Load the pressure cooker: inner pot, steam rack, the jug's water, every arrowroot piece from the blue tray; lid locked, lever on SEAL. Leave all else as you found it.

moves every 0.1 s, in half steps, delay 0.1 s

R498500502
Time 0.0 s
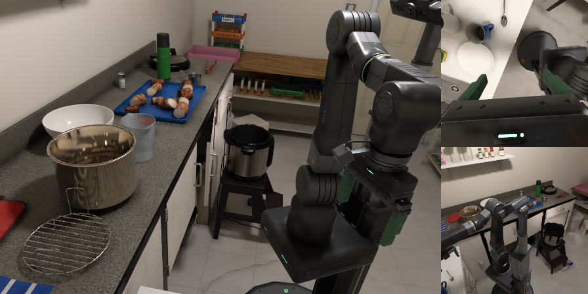C530 R579604368500600500467500594110e587535460

R484496506500504500500
R462492514498510502500
R434488526498520506500
R408484536498532510500
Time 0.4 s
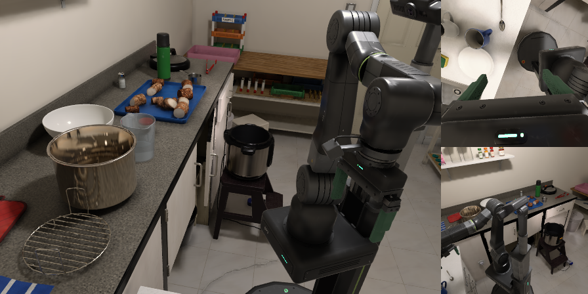C530 R571602371498600499475500597110e588535462

R392480543498542514500
R386478549500552518500
R388478555502560520500
R394478559504564520500
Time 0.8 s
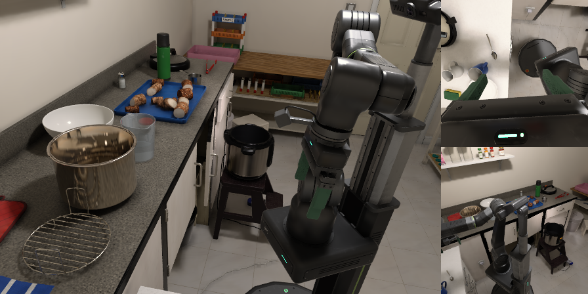C530 R547598382486599502513500599110e591535465

R400480560506564520500
R406480562508564520500
R410480566510564518500
R412478568514564518500
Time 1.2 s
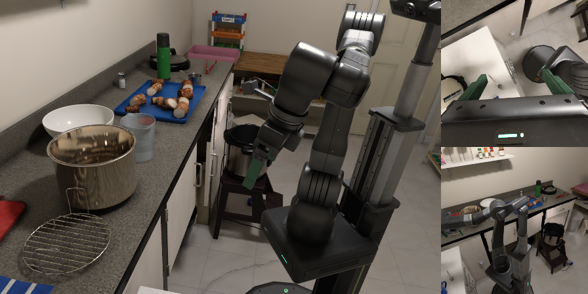C530 R526594395478596516558500581110e593535460

R410478570516564516500
R410478574516564514500
R408478578518562512500
R406476580518558510500
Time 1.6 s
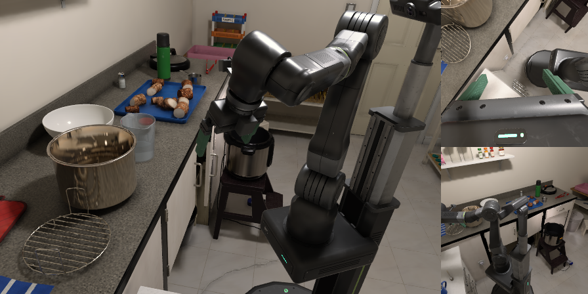C530 R506589411482591538589499545110e587534449

R408476576516550508500
R416478570514542504500
R432482558510530502500
R452488540506518502500
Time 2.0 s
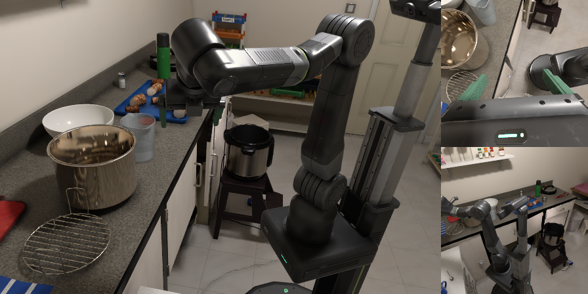C530 R488584426494586550599499514110e573536439

R474492522504508502500
R492496510
hold
hold
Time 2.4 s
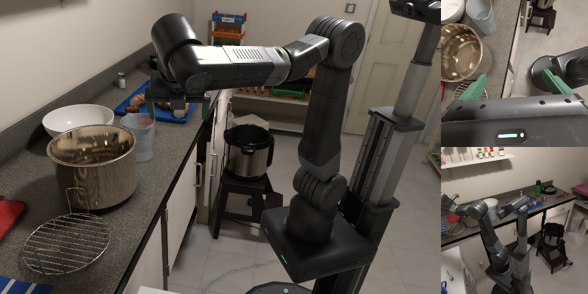C530 R485583429495586552599500510110e570536438

hold
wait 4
R502496500
R502486500e500488500
R502472500e500472500
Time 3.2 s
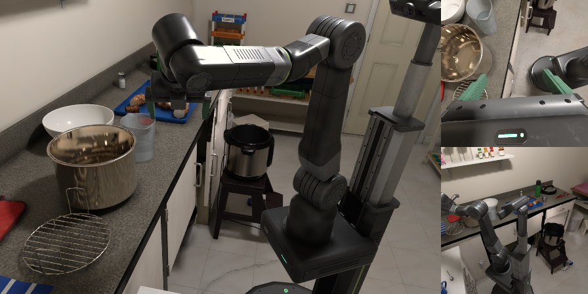C530 R485583429495585552599500511110e570536438

R502460502e500462500
R502458502e500460500
R502464502e500460500
R502478500e500472500
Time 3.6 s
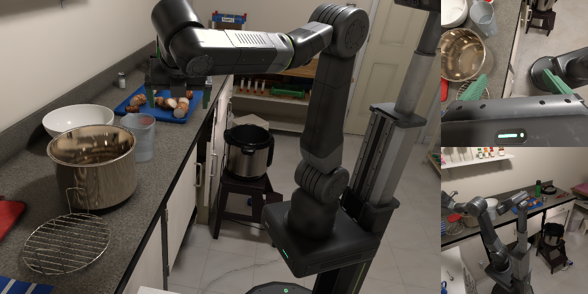C530 R485574429495585552599500511110e570527438

hold
hold
hold
hold
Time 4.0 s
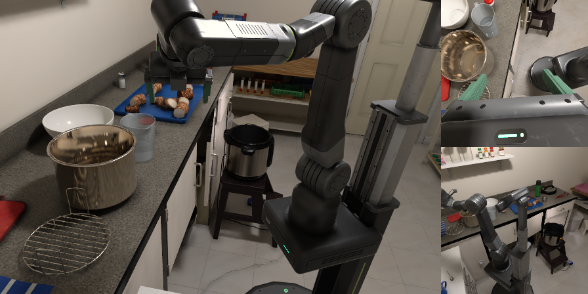C530 R485573429495585552599500511110e570526438

hold
B501494495
B504484487
B507473478
R496500510 B509463470
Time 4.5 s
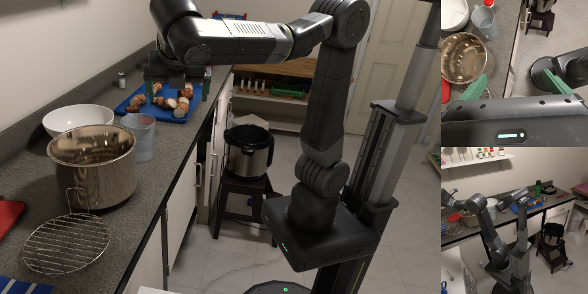C530 R482572435496585552600500508110e566526445

B510454463
B511447458
B512442453
B512439450
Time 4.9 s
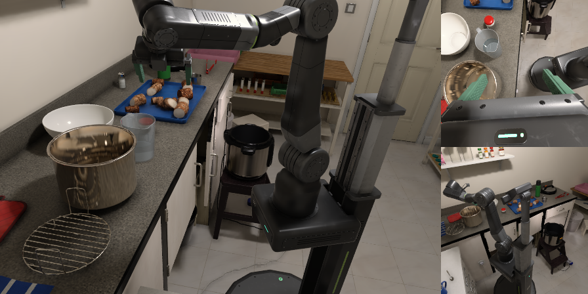C530 R469572469502585552600500496110e554526470

B512437448
B512438449
B512440451
B512445455
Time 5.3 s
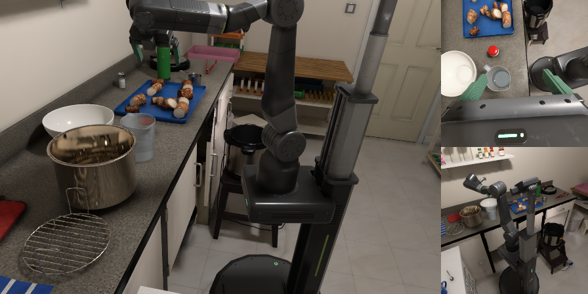C530 R460573515511586551598500480110e543526502

B511452460
B509460467
B507469475
B505479483
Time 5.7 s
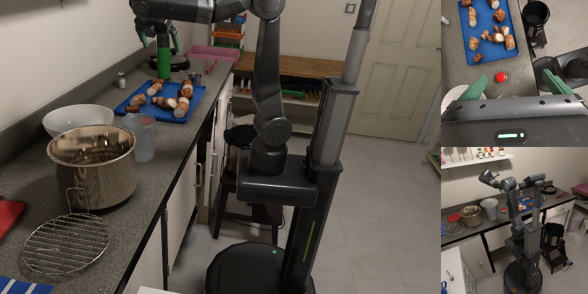C530 R457573550516586549595500469110e539526524

B502490492
hold
hold
hold
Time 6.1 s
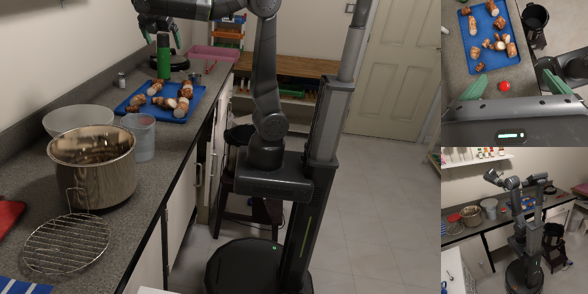C530 R457572556517586549594500467110e538526527

hold
hold
hold
hold
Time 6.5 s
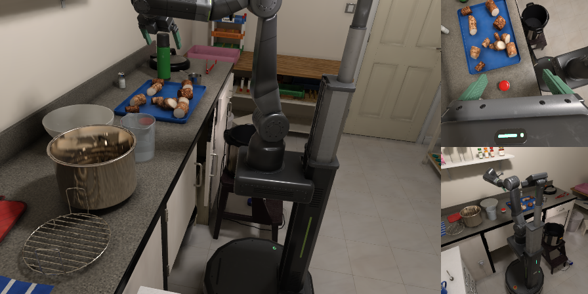C530 R457572556517585549594500467110e538526527

R498508478498496502460
R492518452496492504460
R488528422492484506460
R482536402486476508460
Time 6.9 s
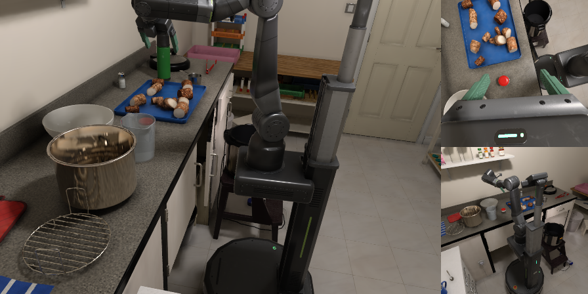C530 R455576546512587547596501474078e540525526

R479540390482470512477
R477544384478464512500
R477546380474458512500
R477544380470456510500
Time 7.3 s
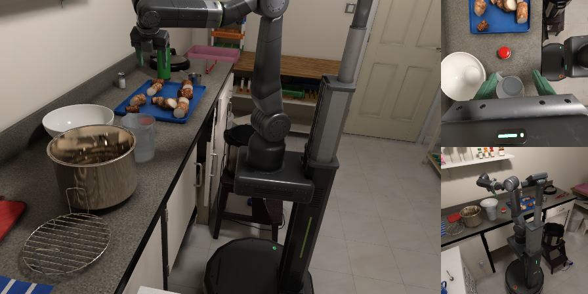C530 R450586520493594534600507500070e543525523

R479542378470456508500
R479544378470456506500
R479544378470458504500
R479542380472462502500
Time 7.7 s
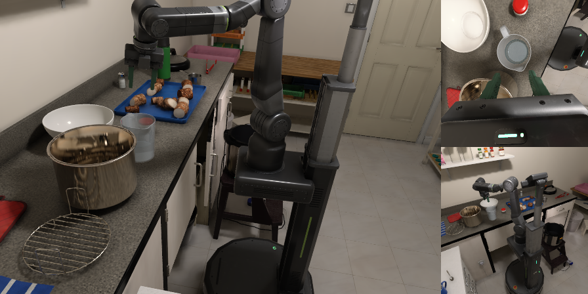C530 R446596493482598509594515529055e542525520

R483538388478468500500
R486534400482476500500
R490526426488484500500
R494518452492490500500
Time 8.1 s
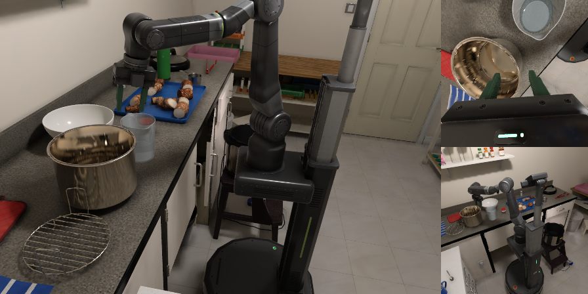C530 R443603471482598493588519544055e535528514

R498508478
hold
hold
hold
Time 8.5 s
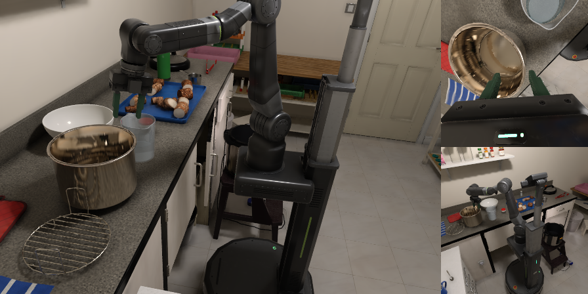C530 R442605468482598491587520546055e534528513

hold
hold
R502498504
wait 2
R500498502
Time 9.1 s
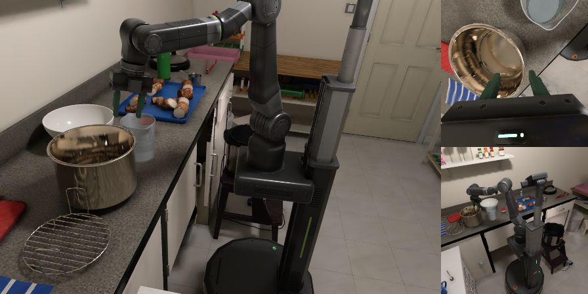C530 R442605469482598491587520546055e534528513

hold
R506508498
R516528490
R520548488
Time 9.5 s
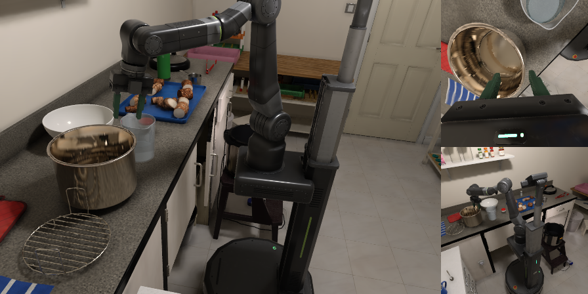C530 R443607468482598491587520546055e535528512

R512564494
R504566500
R502562502
R502550502
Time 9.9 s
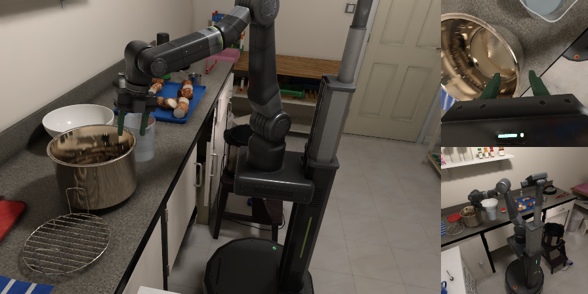C530 R445622467482598491587520546055e532529510

R502538502
R502522502
R502510502
R502500502
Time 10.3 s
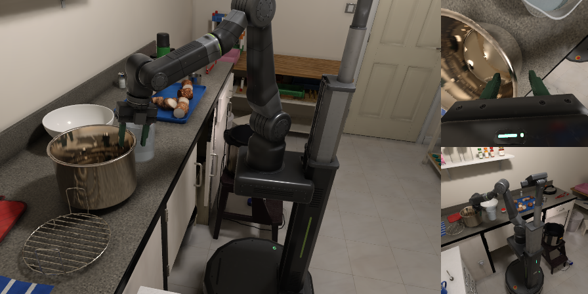C530 R445628466483598491587520546055e530530508

hold
R502498502500500500460
R502498502500500500460
R502498502500500500460
R502498502500500500460
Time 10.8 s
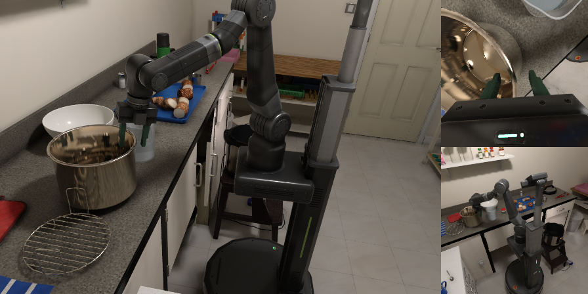C530 R445628466483598491587520546038e530530508

R502498502500500500472
hold
hold
hold
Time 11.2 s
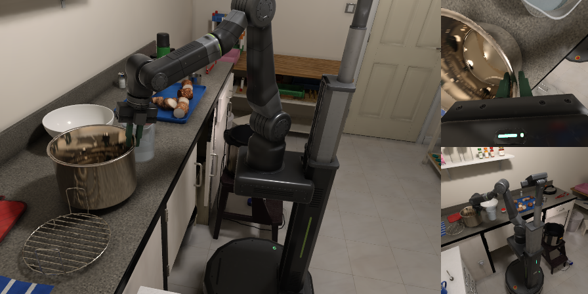C530 R445627466483598491587520546011e530530508

hold
hold
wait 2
R500476504
R500452504
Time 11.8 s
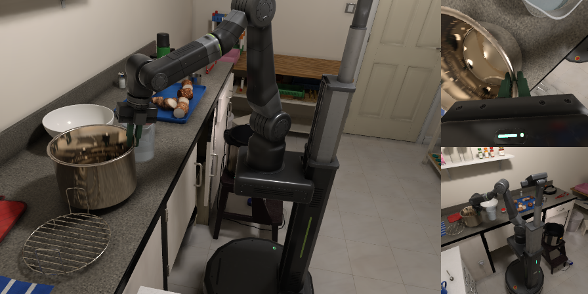C530 R445626466483598491587519546011e530530509

R498426506
R492400508
R488380516
R488374526
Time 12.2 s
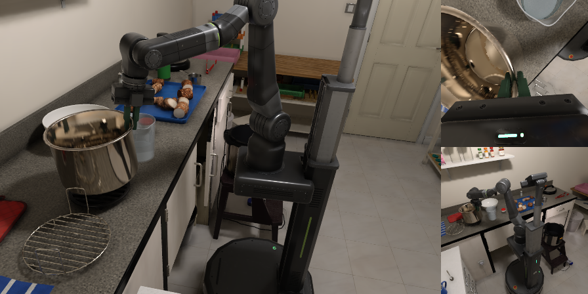C530 R444607469486599493587516546011e533528512

R492384542
R502400560496502508500
R518422586
R531444606
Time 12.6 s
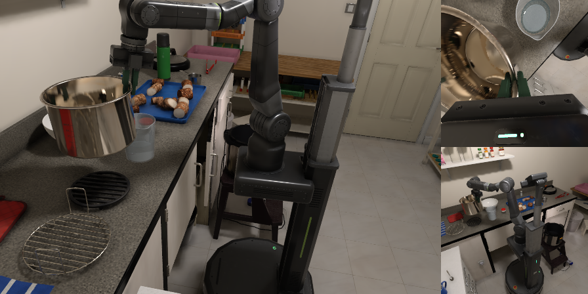C530 R444587482485599492587517545011e540526519

R539464616498502506500
R541478618
R543486618498502506500
R545490620
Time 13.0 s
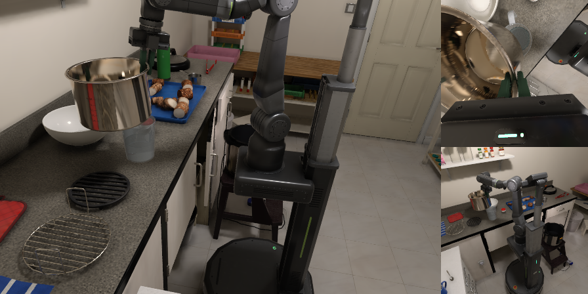C530 R453582508485599492588517545011e553524528

R545494620498502506500
R545498618498504506500
R547500616
R547502616
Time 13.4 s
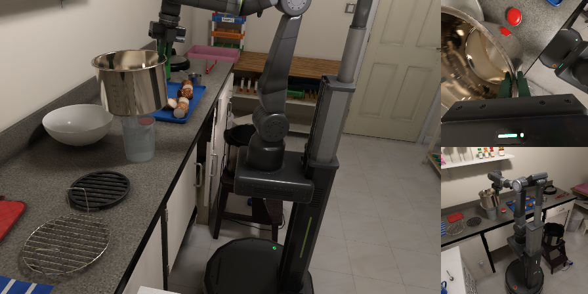C530 R462582534485598492589517543011e564524531

R549504614498502506500
R551508614
R553512612500502506500
R557514610500504506500
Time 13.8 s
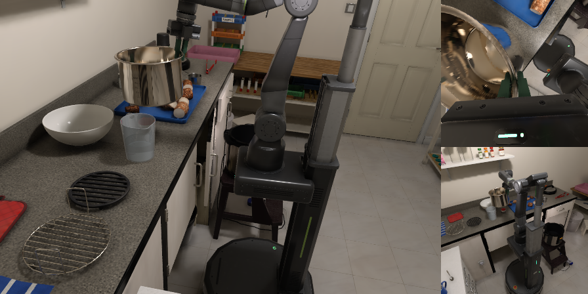C530 R474585559484598492589518543011e568524528

R565518604
R572522598
R582524588498502504500
R590524580
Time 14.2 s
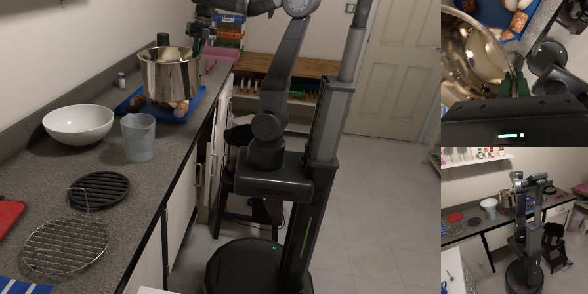C530 R490591581484598492589518541011e569524525

R598526570
R604528561498504506500
R608528553
R608530547
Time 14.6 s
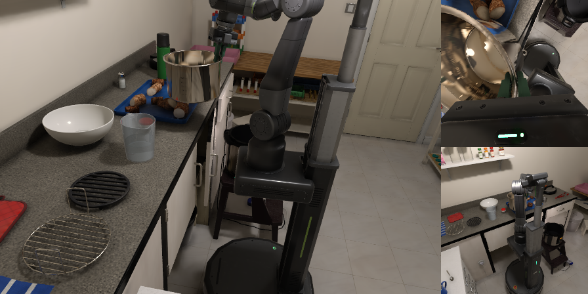C530 R512597596483598492590518540011e568524521

R608536545
R606542543498502504500
R604550541
R600556542498502504500
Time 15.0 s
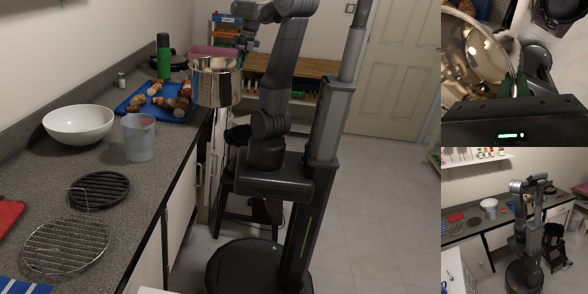C530 R536607606483598493590518540011e562524522

R596564542
R590568542
R582568538496502504500
R574562534
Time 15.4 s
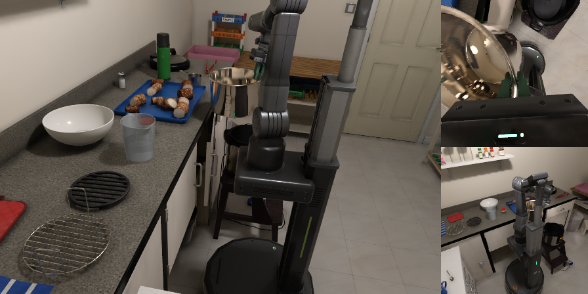C530 R557622616484599494591517539011e559524536

R556546524
R536530514
R514512504
hold
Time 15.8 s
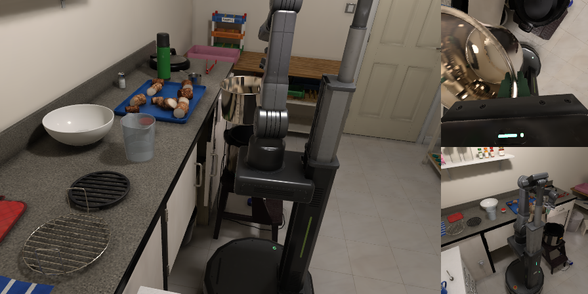C530 R566630620484599493591517538011e559525545

hold
R498496496496500508500
R498496498
R498496498498500508500
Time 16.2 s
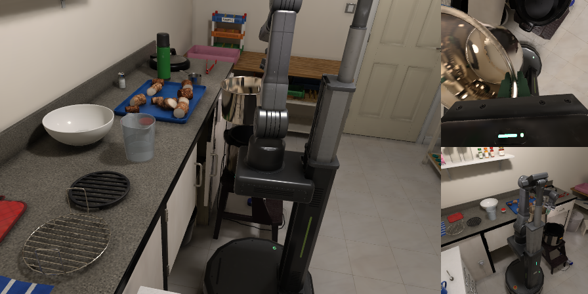C530 R566630620483598492590519538011e559525546

hold
hold
R498494498496500506500
hold
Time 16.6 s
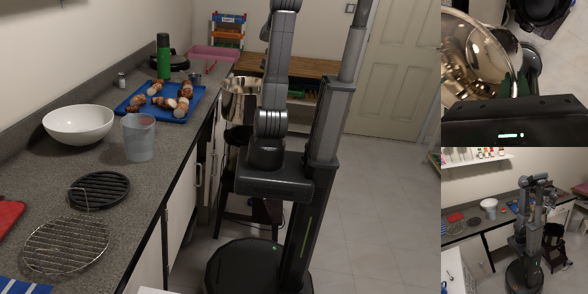C530 R566630620482598492590519538011e559525547

R502500506498502506500
R506510518498506506500
R514522536498510506500
R522532552496514506500
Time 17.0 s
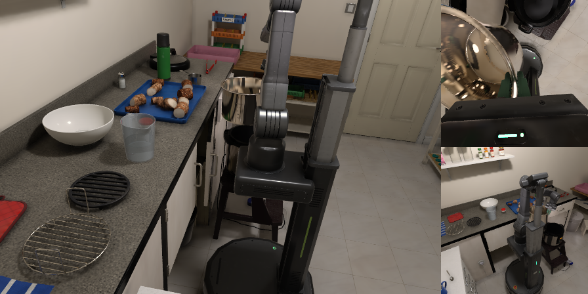C530 R568634625482598493592520534011e560526553

R526542562496520506500
R530550572498528506500
R532552574498532506500
R530554576498536508500
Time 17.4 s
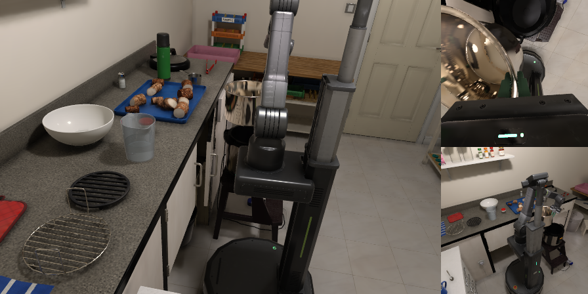C530 R575646641480598496597520515011e563532572

R528556576498538508500
R528558574498538506500
R528560572500538506500
R526564570500536506500
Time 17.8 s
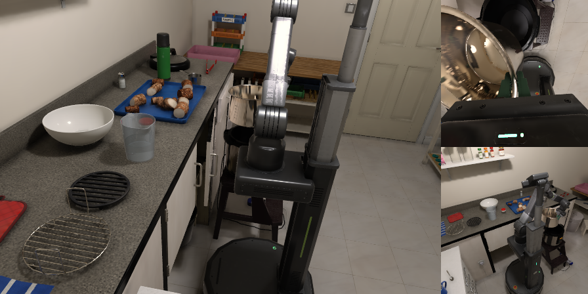C530 R581660658479598502597521485011e568542591

R524566562500532508500
R518566552502524508500
R512558538502516506500
R506550520502510506500
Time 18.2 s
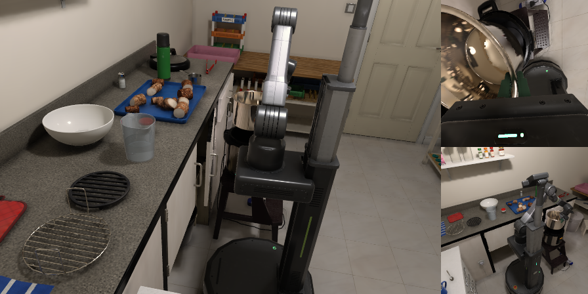C530 R586676670480598506592521466011e572554605

R500540506502506506500
R498528500
R496516498
hold
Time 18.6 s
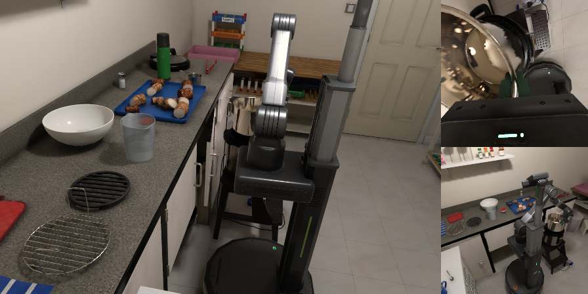C530 R587685671480598506591521463011e573559609

hold
R498492500504500506500
hold
R498494498504500506500
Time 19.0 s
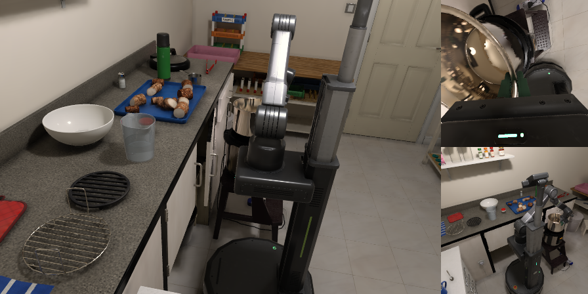C530 R587685671480598507591521463011e573559609

hold
R498492498504500506500
hold
hold
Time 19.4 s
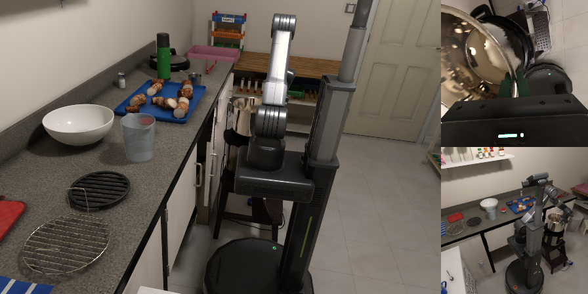C530 R587685671480598507591522464011e573559609

hold
R496494498
R494492496504500506500
R492492494
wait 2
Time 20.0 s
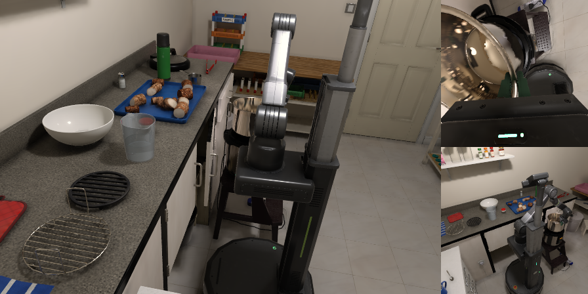C530 R586685671480598508591522464011e572558608

hold
R498508500
R500522500
R500526498
R498526498502500508500
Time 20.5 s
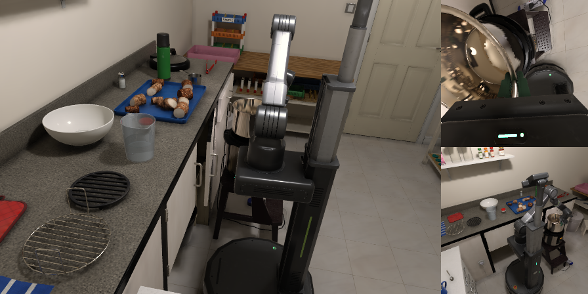C530 R586689671480598508591522464011e573561611

R496526498
R498528498
R498536498
R496546498
